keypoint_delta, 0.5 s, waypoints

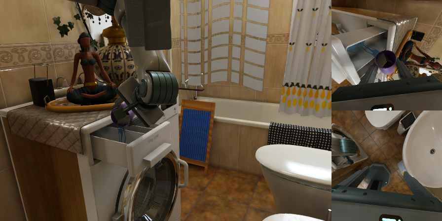R -25 -1 298, 0 100 0, 26 0 -97, 128. L -139 222 707, -47 45 76, -61 -79 10, 60. Camera 1100, -1 29 96, 100 4 0

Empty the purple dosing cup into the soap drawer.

R500500500501501500501501500 L495503488491520479495464522
